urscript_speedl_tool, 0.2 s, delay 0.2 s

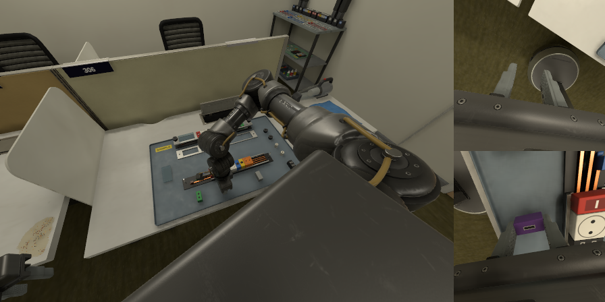R -20 650 286, 1 100 0, -41 0 91, 44. L -465 480 -31, 0 100 0, 81 0 59, 42. Base. Head -36 53. Camera 687, 0 80 60, 100 0 0

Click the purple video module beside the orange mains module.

speedl(in_tool([-0.151, 0.056, -0.087, -0.01, 0.00, 0.04]), a=5) # right
rq_move(177) # right
speedl(in_tool([0.000, 0.000, 0.000, 0.00, 0.00, 0.00]), a=5) # left
rq_move(158) # left
set_base([0.000, 0.000, 0.00])
set_head([0.00, 0.00])
